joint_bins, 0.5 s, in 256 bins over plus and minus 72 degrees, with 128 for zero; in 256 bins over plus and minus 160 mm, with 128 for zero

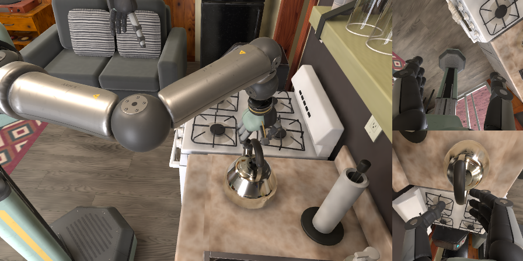R joints 92 72 -83 70 -83 0 -53, 571 -590 1095, 27 3 -96, -76 62 -19, 47, tips 0 -34 145, 23 31 146, 0 31 147, -23 31 147. L joints 145 -6 -121 87 -55 57 -85, 480 -76 1278, 0 0 -100, 0 -100 0, 126, tips 0 76 145, 23 -74 147, 0 -74 147, -23 -74 147. Torso joints 828. Camera 51 -863 1640, 50 53 -68, 73 -68 0

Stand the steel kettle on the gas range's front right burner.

130 129 117 132 136 130 137 75 128 132 128 128 122 128 128 124 128 128 124 128 128 128 128 128 128 128 128 255 128 128 128 128 128 128 128 128 128 128 128 128 127
